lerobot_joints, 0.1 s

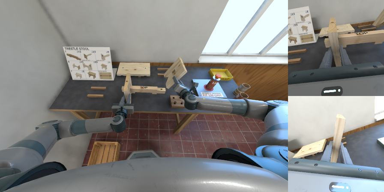R joints 48 58 -86 123 -29 -65 -50, 655 -292 174, 98 2 -22, -9 -87 -49, 26. L joints 37 34 -87 129 148 88 84, 555 90 124, 94 -9 -33, -9 -100 1, 26. Torso joints 836. Base. Head -4 54. Camera 129 -7 701, 58 -4 -81, -7 -100 0
{"right_j1.pos": 48.0, "right_j2.pos": 58.4, "right_j3.pos": -86.3, "right_j4.pos": 123.3, "right_j5.pos": -29.0, "right_j6.pos": -65.5, "right_j7.pos": -50.0, "right_grip.pos": 20, "left_j1.pos": 36.9, "left_j2.pos": 34.1, "left_j3.pos": -86.9, "left_j4.pos": 129.1, "left_j5.pos": 148.2, "left_j6.pos": 87.7, "left_j7.pos": 83.7, "left_grip.pos": 20, "t1.pos": 836.1, "forward.pos": 0.0, "left.pos": 0.0, "turn_left.pos": 0.0, "pan.pos": -4.0, "tilt.pos": 54.0}

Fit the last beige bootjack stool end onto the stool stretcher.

{"right_j1.pos": 45.8, "right_j2.pos": 56.0, "right_j3.pos": -92.2, "right_j4.pos": 130.0, "right_j5.pos": -36.3, "right_j6.pos": -78.9, "right_j7.pos": -66.1, "right_grip.pos": 0, "left_j1.pos": 36.5, "left_j2.pos": 34.9, "left_j3.pos": -86.6, "left_j4.pos": 129.3, "left_j5.pos": 147.6, "left_j6.pos": 86.4, "left_j7.pos": 85.5, "left_grip.pos": 12, "t1.pos": 836.5, "forward.pos": 0.1, "left.pos": 0.0, "turn_left.pos": 0.0, "pan.pos": -3.9, "tilt.pos": 53.9}
